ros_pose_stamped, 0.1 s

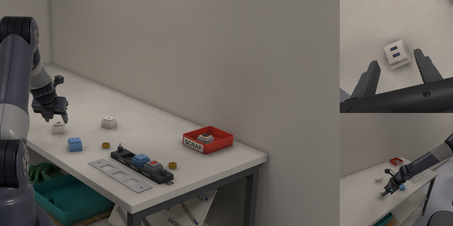R 446 549 63, 44 48 -76, 74 -68 0, 56. Base. Camera -328 -1209 772, 55 76 -34, 82 -58 3
pose: {position: {x: 0.4462, y: 0.5485, z: 0.0627}, orientation: {x: -0.860, y: -0.378, z: -0.314, w: 0.139}}
gripper: {position: 0.0561}
base: {forward: 0.0000, left: 0.0000, turn_left: 0.000}

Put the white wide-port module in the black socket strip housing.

pose: {position: {x: 0.4535, y: 0.5559, z: 0.0521}, orientation: {x: -0.844, y: -0.420, z: -0.298, w: 0.149}}
gripper: {position: 0.0539}
